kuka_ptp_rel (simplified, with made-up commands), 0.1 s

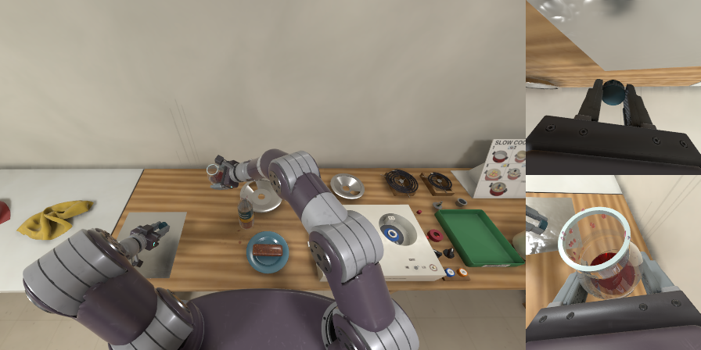R joints -26 48 25 65 101 29 27, 580 186 241, 37 71 -60, 92 -16 36, 73. L joints 53 40 84 32 91 48 -158, 445 426 73, 77 -22 -61, 36 93 12, 33. Torso joints 878. Base. Head 0 49. Camera 22 3 891, 66 0 -75, 0 -100 0

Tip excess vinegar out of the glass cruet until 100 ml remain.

R: PTP_REL {A1 -2.37, A2 -0.37, A3 0.66, A4 -0.34, A5 3.61, A6 -2.52, A7 1.26}
R: GRIP(59.0)
L: GRIP(27.3)
